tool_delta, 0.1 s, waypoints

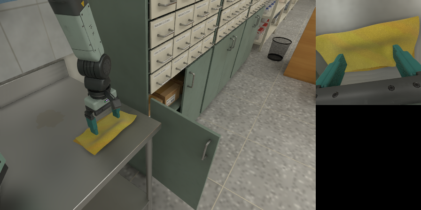R -173 507 518, 0 100 -1, -58 0 -82, 94. Camera 1407, 1 63 77, 100 -2 0

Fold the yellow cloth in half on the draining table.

R499499526500501500500
